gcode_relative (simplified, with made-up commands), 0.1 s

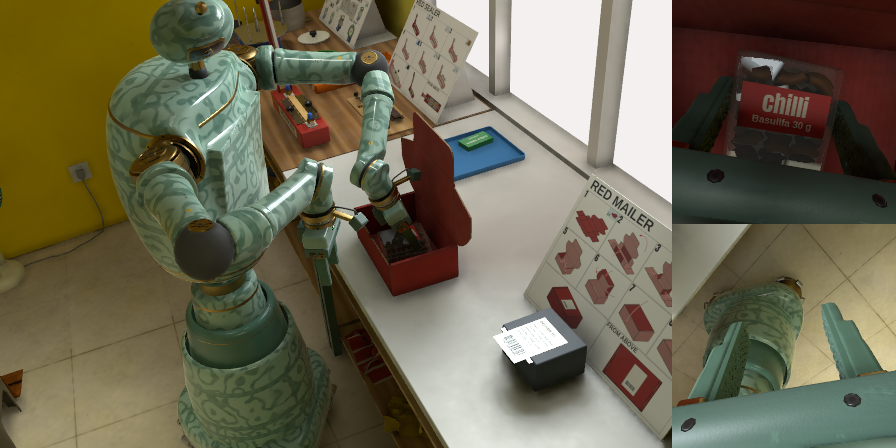R 366 -227 955, 2 0 -100, -1 -100 0, 56. L 490 55 829, 37 14 -92, 37 -93 1, 74. Base. Camera 707 -1273 1845, -23 78 -58, 97 20 -13

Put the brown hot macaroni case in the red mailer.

T2 G91 G1 X0.0 Y0.0 Z0.0 A0.0 B0.0 C0.0 S68.2
